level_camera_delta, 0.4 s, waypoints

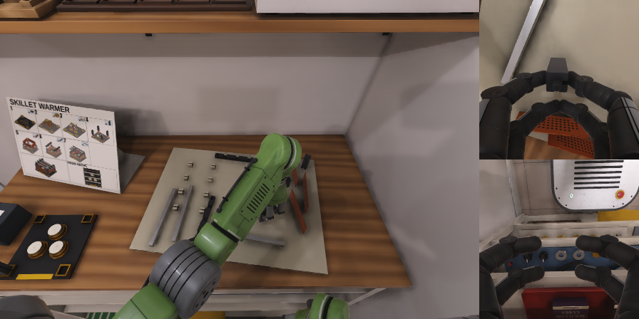R 190 827 63, 0 100 0, -100 0 0, 34, tips 19 -25 130, 18 25 131, -18 25 131, -18 -25 130. L 88 623 346, -1 100 0, -30 -1 95, 15, tips 18 13 146, 18 -18 146, -18 -4 143, -18 6 143. Base. Head 0 49. Camera 1595, 0 75 66, 100 0 0

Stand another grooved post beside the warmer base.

R500500500t500500500i500500500m500500500r500500500 L500485500500500500485t500473485i500539478m500526482r500473483 B500500500 E499500
